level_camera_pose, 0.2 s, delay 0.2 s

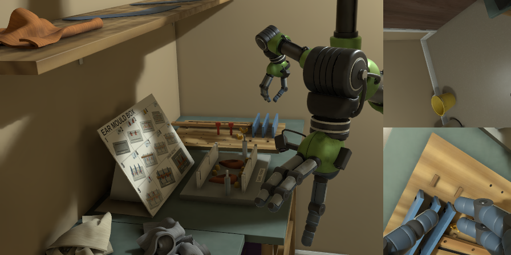R 285 492 1802, -22 97 -2, -91 -21 -35, 17, tips 0 -18 145, 12 16 147, -12 17 146. L 130 365 641, -52 69 -50, 50 72 48, 126, tips 0 75 145, 12 -74 147, -12 -74 147. Base. Camera 690, -2 31 95, 100 5 0
R571623701478597498409479465017t500500500i500500500m500500500 L532591410448569450550572548126t500500500i500500500m500500500 B500500500

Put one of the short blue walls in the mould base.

R579632727479597509403478511017m500499500
